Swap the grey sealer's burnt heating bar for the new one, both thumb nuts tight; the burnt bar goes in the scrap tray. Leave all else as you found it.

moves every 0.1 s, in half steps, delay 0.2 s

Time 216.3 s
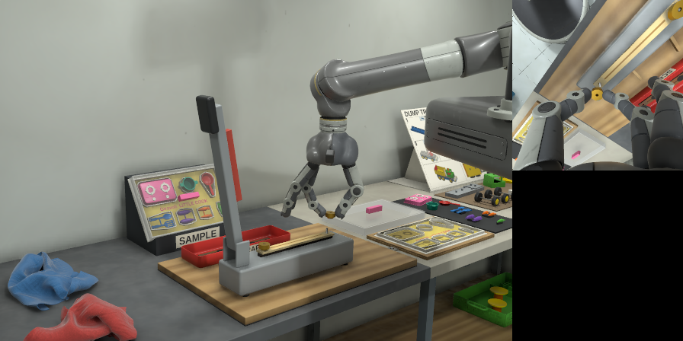C513 R541599578500600500400500509018t500477676i530595676m500519677r470595676e637508570

hold
hold
hold
R498506500
R498512498500500498500
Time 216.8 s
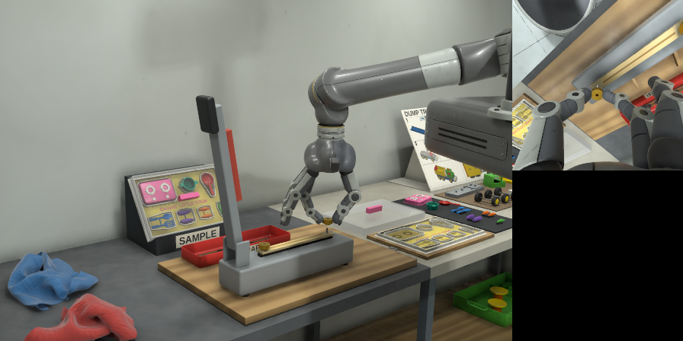C513 R541601578499600500400499506018t500477676i530595676m500519677r470595676e637510570

R500514498
R500512500
R500512502
R500510500
R500506498
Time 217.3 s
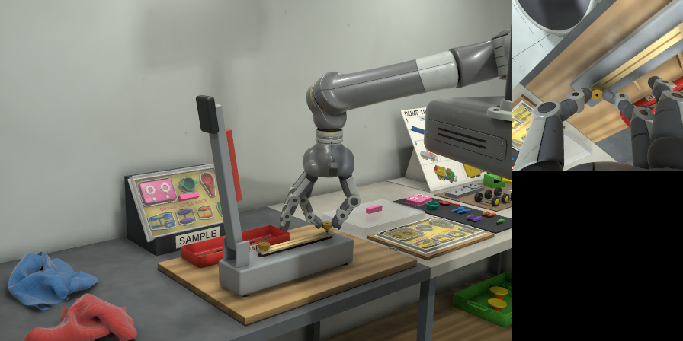C513 R541604578500600500400500505018t500477676i530595676m500519677r470595676e636512570

R500502500
hold
hold
R500500500500510500500m500488496
R502500500500524500500t500509497m500487495e502498500
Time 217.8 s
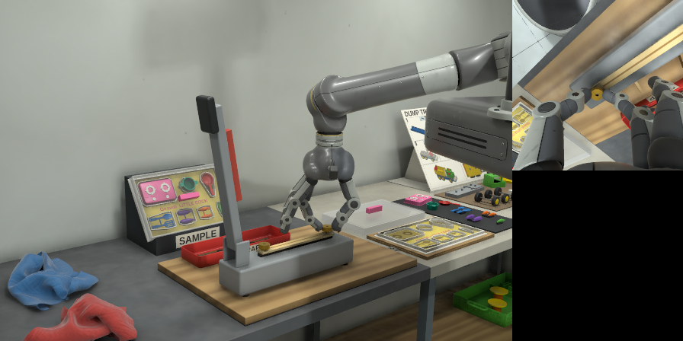C513 R541606578500600500400500506018t500477676i530595676m500519677r470595676e636512570

R502502500500554500500
R502502502500582500500e499476504
R502500502500594500500m500486495e494478503
R500500500500596500500
R500502500500596500500e493470505
